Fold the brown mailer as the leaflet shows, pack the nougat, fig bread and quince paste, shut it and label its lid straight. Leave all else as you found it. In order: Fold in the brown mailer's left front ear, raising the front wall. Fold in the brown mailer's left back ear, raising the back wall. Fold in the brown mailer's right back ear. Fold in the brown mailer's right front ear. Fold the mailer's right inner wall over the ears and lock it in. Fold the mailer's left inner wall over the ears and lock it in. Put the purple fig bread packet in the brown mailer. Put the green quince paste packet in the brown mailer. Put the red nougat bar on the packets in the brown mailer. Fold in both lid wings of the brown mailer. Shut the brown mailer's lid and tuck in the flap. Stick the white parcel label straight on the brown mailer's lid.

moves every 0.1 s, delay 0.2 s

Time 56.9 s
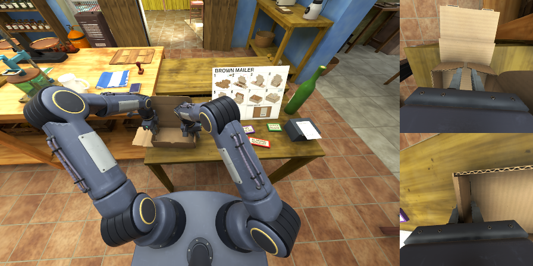C555 R494673364526597499404526504022e512569312 L431663367499600500505500600022e413559307 E502554

hold
R501501499
hold
hold
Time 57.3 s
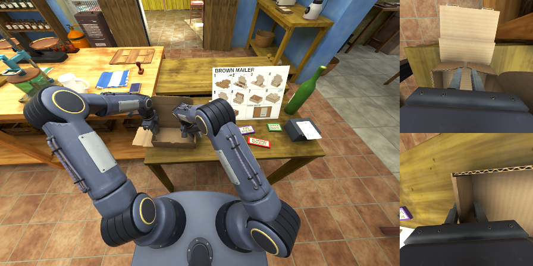C555 R495674364533595499406533505034e510571312 L431663367500600500505500600023e413558307 E502554

R501500502505498503494
R500498504511497507500
R499496507514497509500
R498495508514496509500
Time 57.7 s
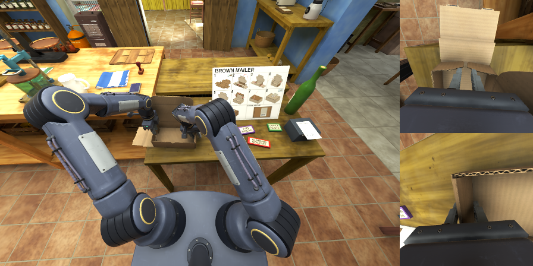C555 R495674364530595504405530504034e509570311 L431663367500600500505500600023e413559307 E502554

R498495507515496507500
R500496508516497506494
R499497508516498504500
R500498508516498503500
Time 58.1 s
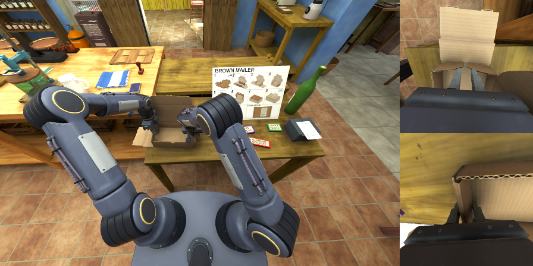C555 R493672367518595527402517504023e511562305 L431663367499600500505500600023e413558307 E502554

R500499508517498503500
R500499508516498503500
R500498508516498503500
R500498508516499503494
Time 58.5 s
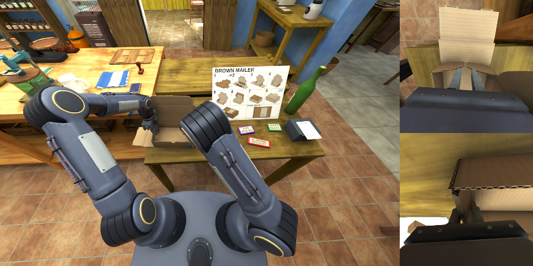C555 R493671371512586549401511505022e502560296 L431663367500600500505500600023e413558307 E502554

R500498505510499501500
R502499501
hold
R503501500500500500494
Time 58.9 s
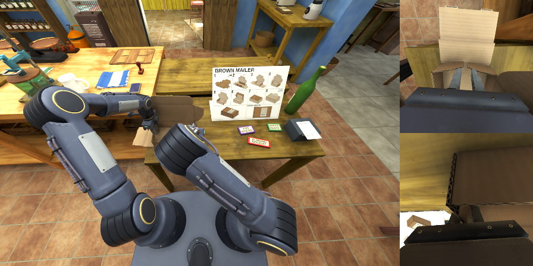C555 R493670374508576564400507504022e489567285 L431663367500600500505500600023e413558307 E502554

hold
R502500500500501499495
hold
hold
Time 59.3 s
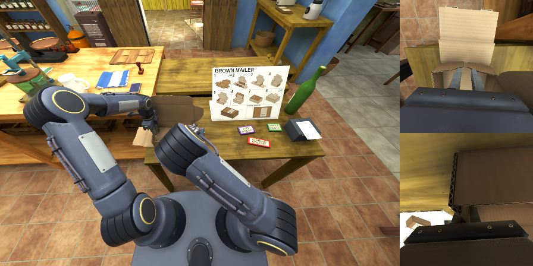C555 R493670374507577564400506503013e489567285 L431663367500600500505500600023e413559307 E502554

hold
R502501500500501498496
hold
R502501500501501498504
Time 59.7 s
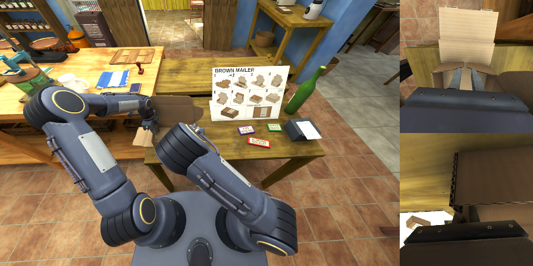C555 R493670374506577564400505503011e489566285 L431663367500600501505499600023e413558307 E502554

hold
hold
R502503500500502497507
R502505500
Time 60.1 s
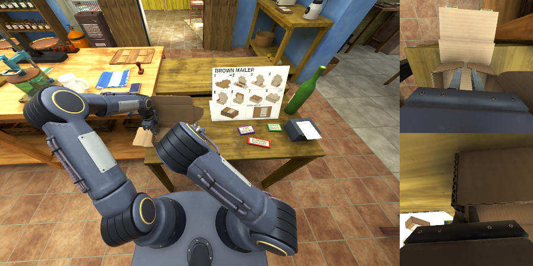C555 R493671374505577564400504503010e489566285 L431663367500600501505500600023e413558307 E502554

R502507500
R501508500
R501510500
R501512500
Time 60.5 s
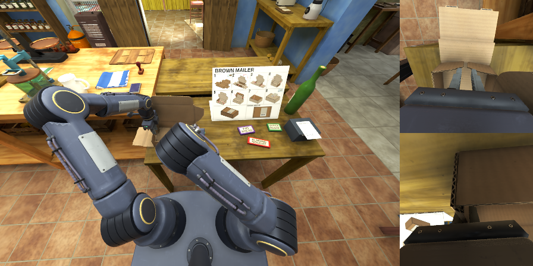C555 R493671374505577564400504503011e489567286 L431663368500600501505499600023e413559307 E502554

R501513500
R501513500500501497507
hold
R501511500
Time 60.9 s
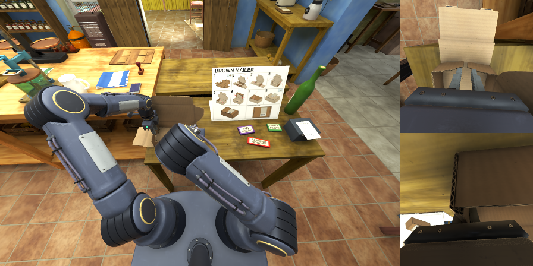C555 R493672374506577564400505503012e488568286 L431664368500600501505499600023e413559308 E502554

R501511500
hold
hold
R501514500
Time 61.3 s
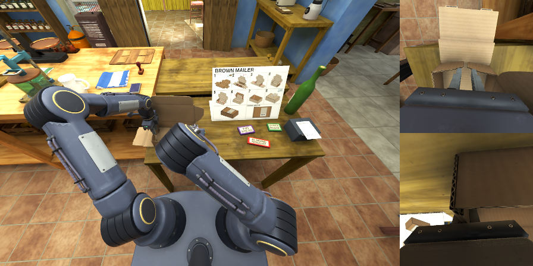C555 R493672374506577564400505503012e488567286 L431663368500600501505499600023e413559307 E502554

R501516500
R501516500
R501516500
hold
hold
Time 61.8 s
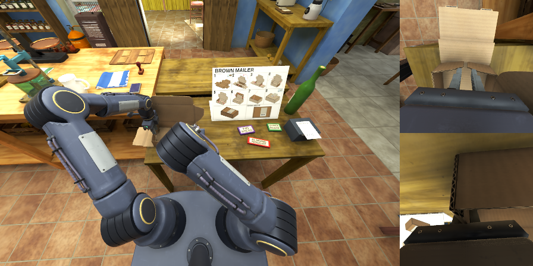C555 R493672374506577563400505503012e489567287 L431664368500600501505499600023e413559308 E502554

hold
hold
hold
hold
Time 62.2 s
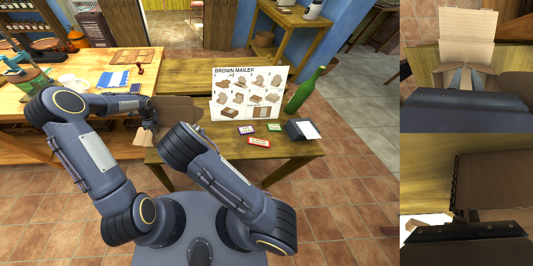C555 R493672374506577563400505503012e489567287 L431663368500600501505499600023e413559308 E502554

hold
R501514501502501497490
R501513501
R501512501
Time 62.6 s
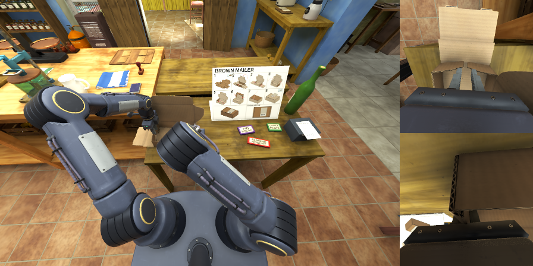C555 R493672374506577563400505503012e489567287 L431663368500600501505499600023e413559308 E502554

R501511501
R501511501502501497500
hold
R501513500
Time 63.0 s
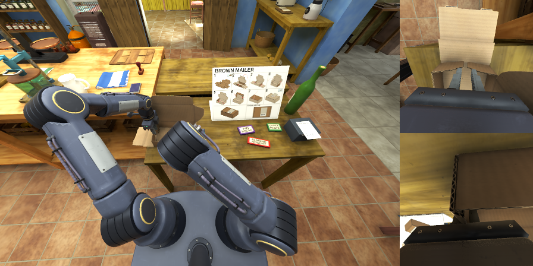C555 R493672374505578563400503503011e490567287 L431663368500600501505499600023e413559307 E502554

hold
R502514500
hold
hold
R502515500502501494507
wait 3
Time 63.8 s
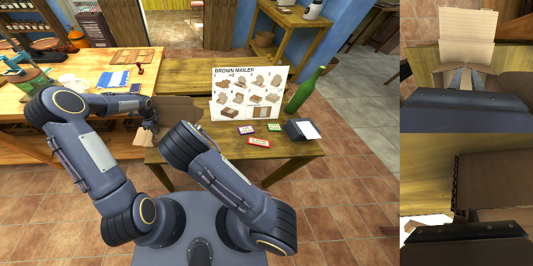C555 R493673374504578563400502503010e490567288 L431663368500600501505499600023e413559308 E502554

hold
R502515500502502496500
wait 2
R502510502502501496510
R502504503502501496507
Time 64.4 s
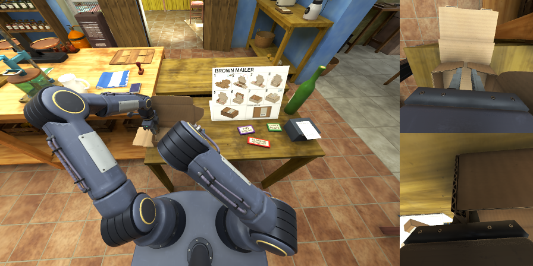C555 R493673374504578563400503502011e489567288 L431663368500600501505499600023e413559308 E502554

R502499503
R502495503
R501496503 L500512497499500499500
L500512497500500499500
L500512497501500499500
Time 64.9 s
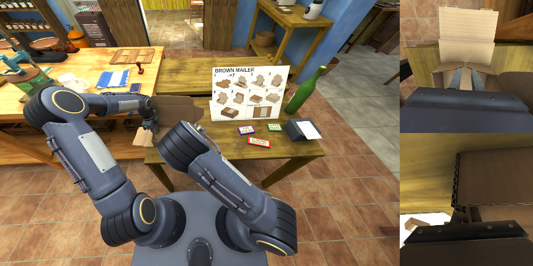C555 R493671374506577563400505503018e490566286 L431663367500600500505500600023e413558307 E502554

L501511497502500500500
hold
L501511497499500499500
hold
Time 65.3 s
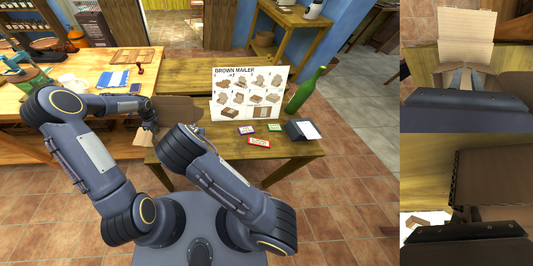C555 R493671374507576564400507503018e488567285 L431663367499600504506496600022e413557306 E502554

L501510498
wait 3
R501501500
hold
hold
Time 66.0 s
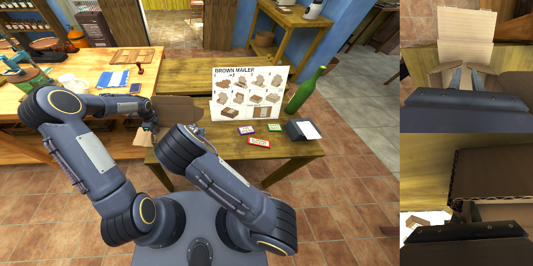C555 R493671375507576564400507503018e488568285 L431664367500600505505495600024e413557305 E502554

L501506499
L501502500
L501499503
L501496504
L501493503
L501491502
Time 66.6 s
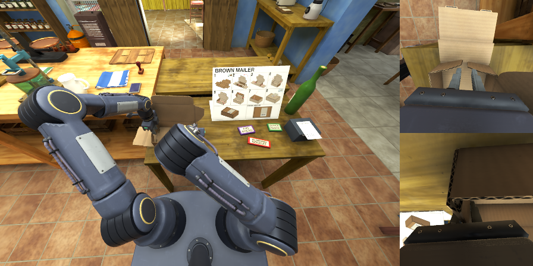C555 R494671374507576564400507503018e489567285 L431663368500600504505496600024e413557305 E502554

L500490499499498500500
L499490497499497500540
L497491494498498500540
L496493492497499500540
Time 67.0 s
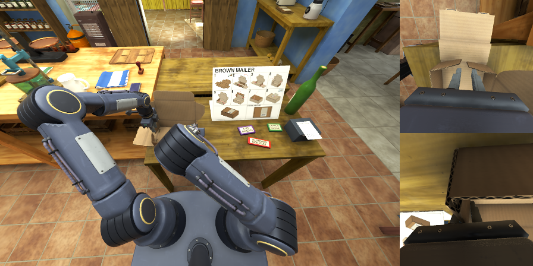C555 R494671374507576564400507503018e489567284 L431660368500600503504497600024e413557304 E502554

L498496494498500500540
L500499497500500500540
L501500499500500500534
hold
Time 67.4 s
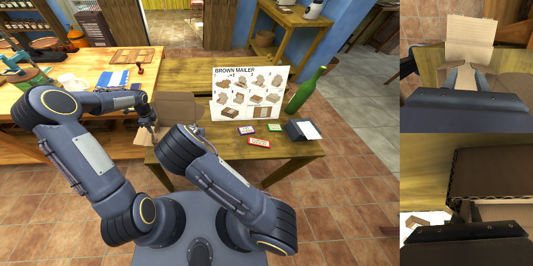C555 R494671374507576564400507503018e488567284 L430657366500600500502500600049e413555302 E502554

L501499499
hold
hold
hold
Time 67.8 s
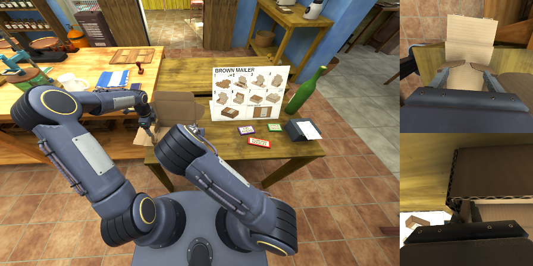C555 R494671374507576564400507503018e488567284 L430657366501600500502500600083e413555302 E502554

hold
hold
L501500498
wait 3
L501505502500501501500
L502509504500502501500
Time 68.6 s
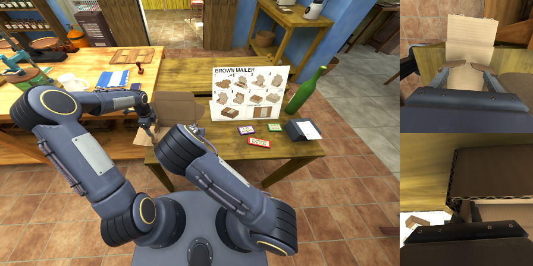C555 R494671374507576564400507503018e488567284 L430657366501600500502500600083e413555302 E502554

L502509502
L501507500501501500496
L501505499
L501505498500500500492
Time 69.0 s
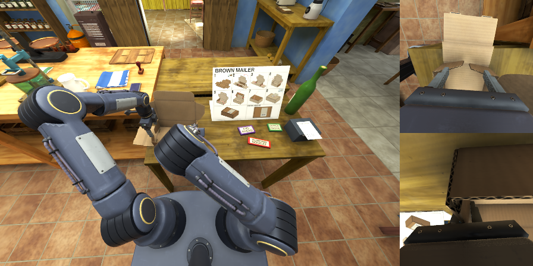C555 R494671374507576564400507503018e488567284 L430660367500600500504500600082e413557305 E502554

L501506498
L500505498500500500496
L500506498
hold
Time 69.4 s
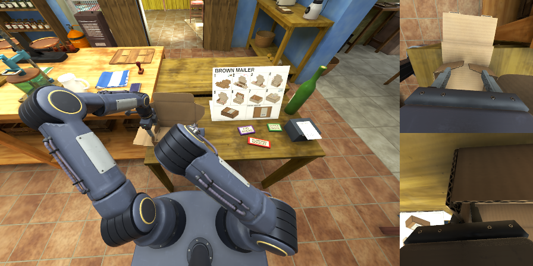C555 R494671374507576564400507503018e488568285 L430661367500600501505499600070e413557305 E502554

hold
R502501500 L500506498499500500497
R503501501500501500500
hold
R503501501500501500482
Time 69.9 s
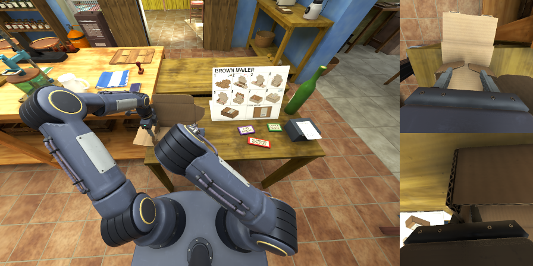C555 R493671374507576564400507503018e488568285 L430661368500600500505500600066e413558305 E502554

R503502501
R503502501501500500500
R503503500
R502504500
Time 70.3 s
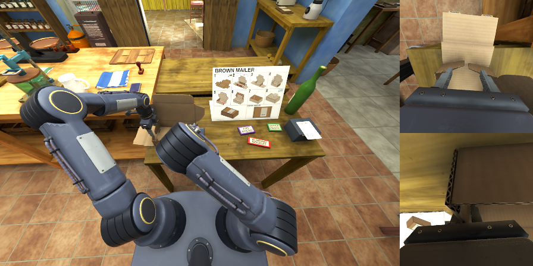C555 R494672375508577563400507505018e489567286 L430661368500600500505500600066e413558306 E502554

R502506500
R503509500
R503511500
R503514500
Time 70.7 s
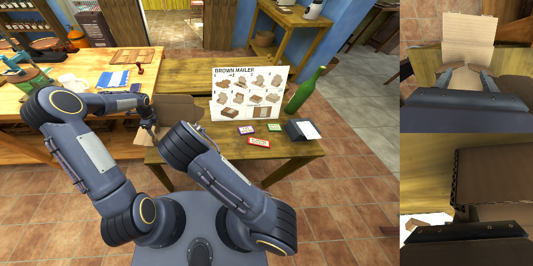C555 R494672375505577564400503504010e490567287 L430661368500600500505500600067e413558306 E502554

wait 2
R503516500500501495506
hold
R503517500
R503518500
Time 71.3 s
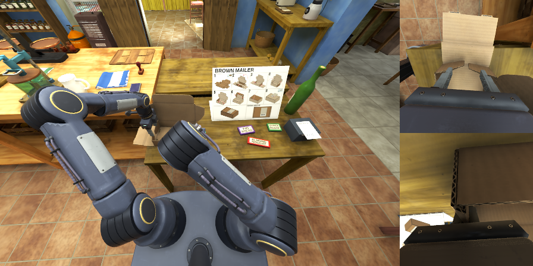C555 R494672375504577564400502504010e490567288 L429661368500600501505499600066e412558307 E502554

R503519500501501495506
hold
R503517500500500496506
hold
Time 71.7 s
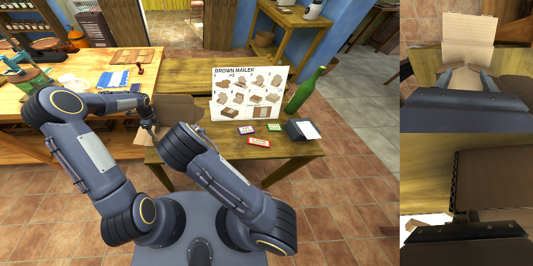C555 R494673375505577564400504504012e489568287 L430661368500600501505499600066e413558307 E502554

hold
R503516501501501497500
R503516501501501497508 L503505498
R503515501 L506505498
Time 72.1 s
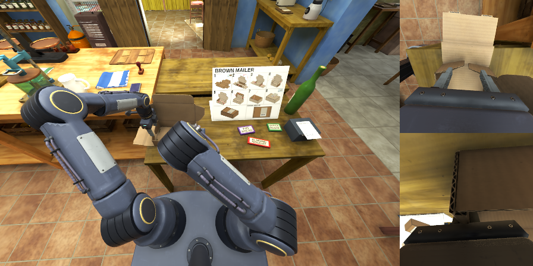C555 R494673375506577563400504503011e489568288 L430661368500600501505499600066e413558307 E502554

L510505498
L513505497
L513505497499499500506
L512504498
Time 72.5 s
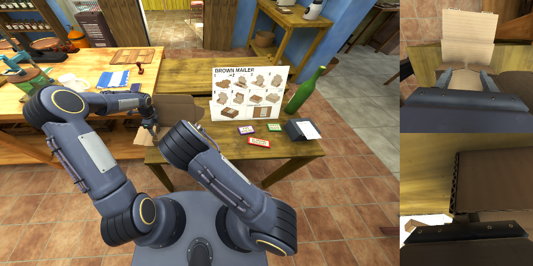C555 R494673375506578563400505503012e490568288 L432661368500600500505500600067e414558307 E502554

L511502498
L508497498
L499491500499496499497
L490485502500488499500
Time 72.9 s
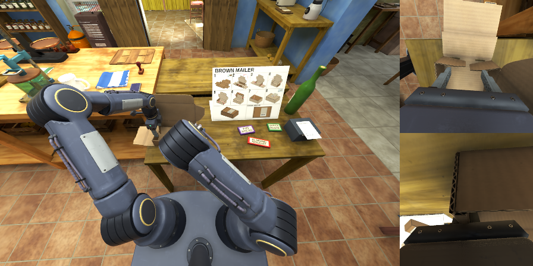C555 R494673375506578562400505503012e490567289 L436661367499600500504500600072e416557308 E502554

L483487502500483500500
R503513501 L481493502500482500496
L480498501500481500497
L479500501500481500500
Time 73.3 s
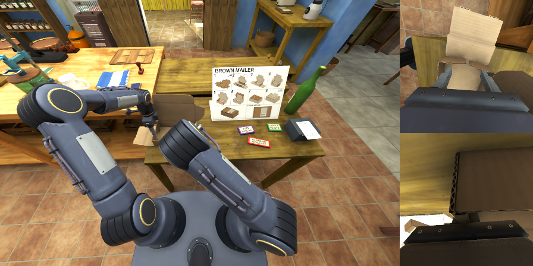C555 R494673375506578562400505503012e490567289 L431656368500600500486500599068e415555305 E502554

L480501501500481500497
L479502501500482500500
L478502501500482500497
L478502501500481501500
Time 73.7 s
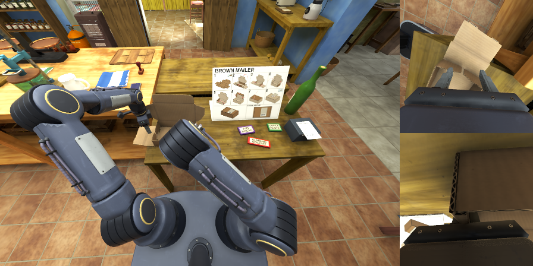C555 R494673375506578562400505503012e490567288 L422656368500600500458500591063e414555303 E502554

L479502501500481501497
L478503501500482500500
L477502502500482500497
L478502501500481500500
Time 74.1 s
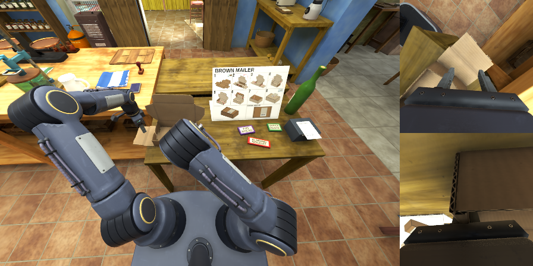C555 R494673375506578562400505503012e491567289 L412657368500600500434500575057e412556303 E502554

L478502501500481500497
L478502501500482500500
L480502501500482500497
L485503501500481500500
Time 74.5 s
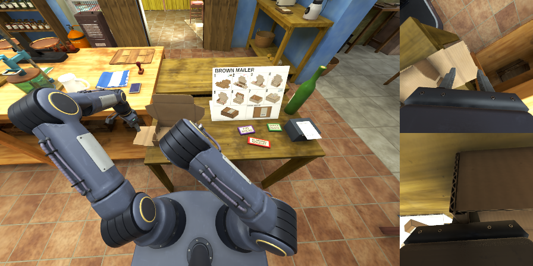C555 R494673375506578562400505503012e491567289 L402658369500600500416500554051e410557304 E502554

L488508501500481501497
L490514501500482501500
L493520500500482500497
L497522500500482500500
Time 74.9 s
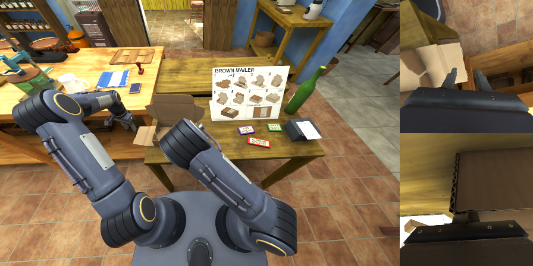C555 R494673375506578562400505503012e491567289 L395661369500600500404500528045e409559305 E502554

L501517500500486500497
L502507500500493500500
L501501500500498500497
hold
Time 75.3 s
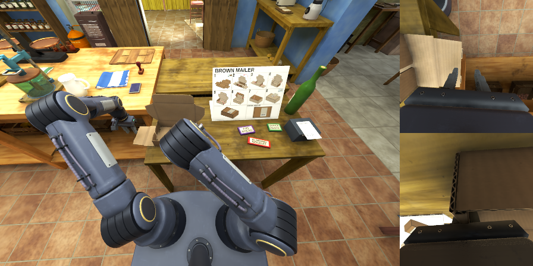C555 R494673374506578562400505503012e491567289 L394669369500600500400500505039e409563309 E502554

L501500500500500500497
hold
L501499500500500501497
hold
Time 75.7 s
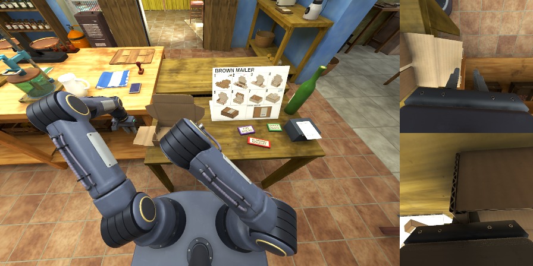C555 R494673375506579562400505503012e491567289 L394669369500600500400500504033e409564309 E502554

L501499500500500500497
L500500500
L500500500500500500497
hold
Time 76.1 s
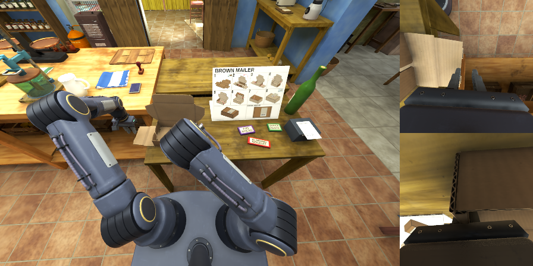C555 R494673375506579562400505503012e491567289 L394669369500600500400500504027e410563309 E502554

L501500500500501500497
hold
L501499500500500500497
L501499500
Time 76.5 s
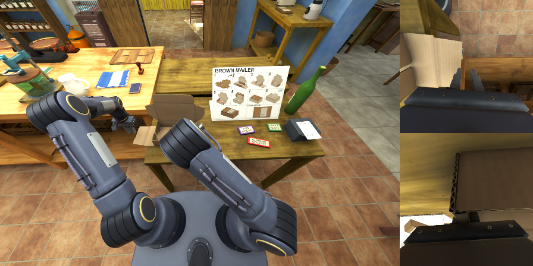C555 R494673375506579562400505503012e491567289 L394669369500600500400500505021e409563309 E502554

L501500500500500500497
L501500500
L501500500500500500497
hold
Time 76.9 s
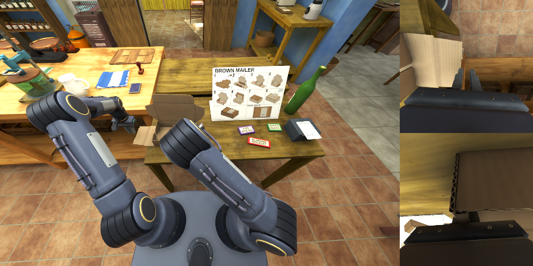C555 R494673375506579562400505503012e491567289 L394669369500600500400500505015e409563309 E502554

L501499500500500500497
hold
L501499500500500500497
hold
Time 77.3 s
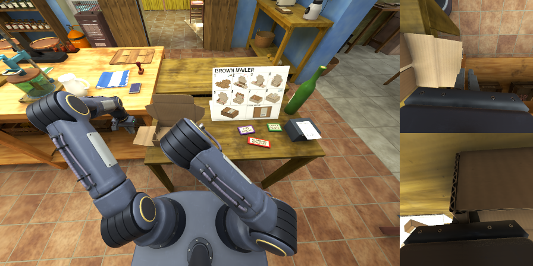C555 R494673375506579562400505503012e491567289 L394669369500600500400500505008e409563309 E502554

L500501500
L500506501
L500511502
L501514501500501501500
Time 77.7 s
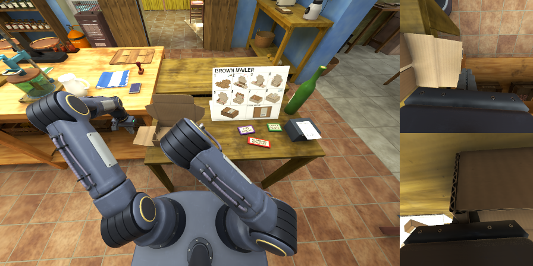C555 R494673375506579562400505503012e491567289 L394670369500600500400500505000e409564309 E502554

L502515500
L502513500
L503512500
L507507500
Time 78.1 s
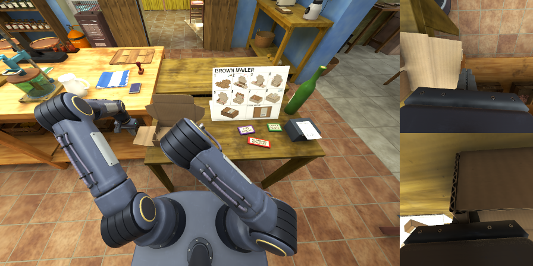C555 R494673375506579561400505503012e491567289 L394676370500600500400500506000e409567311 E502554

L512502499
L511497499
L510494499500500499500
L510489499
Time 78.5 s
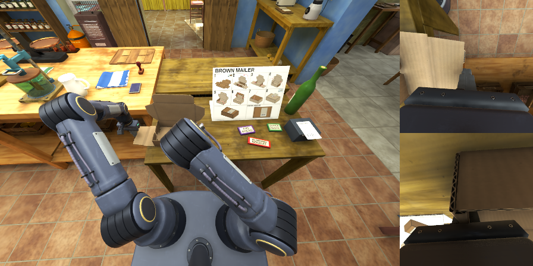C555 R494673374506579561400505503012e492567289 L396678370498600500400498505000e410568313 E502554

L511486499
L512483499
L513481499
L517480499
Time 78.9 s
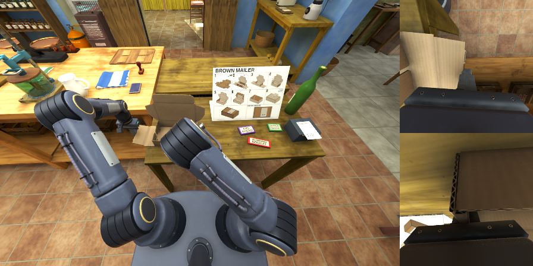C555 R494673375506579561400505503012e492567289 L397673370498600501400498505000e411565311 E502554

L519480499
L521483499
L523485499
L525484499
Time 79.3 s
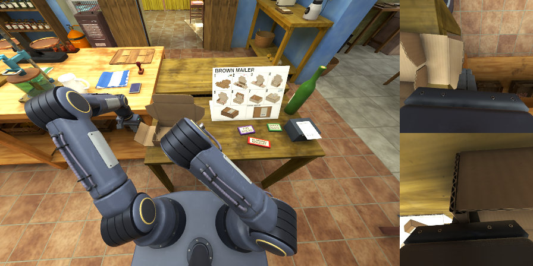C555 R494673375506579561400505503012e491567289 L402665370499600501400499505000e414560308 E502554

L525483498500500499540
L528483498500500499540
L531484498500500500540
L533488498499500500540
